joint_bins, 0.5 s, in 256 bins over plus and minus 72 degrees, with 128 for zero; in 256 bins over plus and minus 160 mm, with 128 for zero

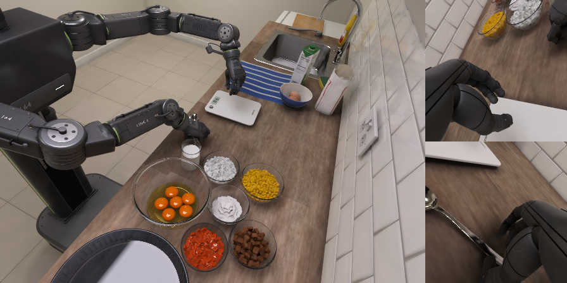R joints 76 -10 -94 65 48 -51 59, 536 230 10, 1 13 -99, 85 52 7, 20, tips 14 17 90, 14 62 91, 5 37 62, -8 34 55, -18 33 50. L joints 87 67 -82 71 110 -65 -41, 577 425 132, 0 1 -100, -76 65 1, 23, tips 13 -21 105, 20 -58 106, 6 -57 106, -8 -34 56, -18 -33 51. Torso joints 743. Camera 798 -341 664, -22 65 -73, 90 42 10

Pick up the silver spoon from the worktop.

122 127 133 125 123 127 124 61 128 128 128 128 128 128 128 128 128 128 128 128 128 128 128 128 128 128 127 128 128 128 73 128 128 128 128 128 128 128 128 128 128 128 128 128 128 128 128
